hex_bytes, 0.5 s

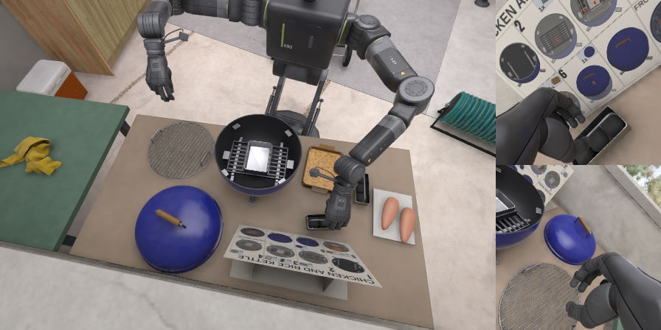R -310 672 647, 0 100 1, 0 1 -100, 21, tips 15 29 124, 24 64 125, 6 65 126, -10 40 66, -21 39 59. L 262 879 231, 1 100 0, 20 0 98, 22, tips 15 -28 125, 21 -65 125, 4 -65 125, -13 -66 122, -28 -68 109. Base. Camera 973, -3 89 45, 100 3 0

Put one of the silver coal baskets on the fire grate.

800800800800800800C7E80080080080080080080080080080080080080080080080D7F88A6800800800C62800800800800800800800800800800800800800800800800800800
